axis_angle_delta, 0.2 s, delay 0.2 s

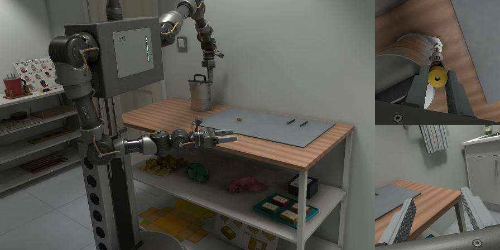R 476 137 932, 80 61 0, 61 -80 0, 64. L -6 810 999, 0 0 -100, 70 -71 0, 24. Base. Camera 1097 -1074 1438, -54 78 -32, 83 55 -7

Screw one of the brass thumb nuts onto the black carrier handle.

right position: 0.0 0.0 0.0; rotation: 0.31 -0.94 -0.14 0.1
left position: -0.1 -0.1 -0.1; rotation: 0.00 0.00 -1.00 50.6; gripper: 1.1
base: 0.0 0.0 0.0
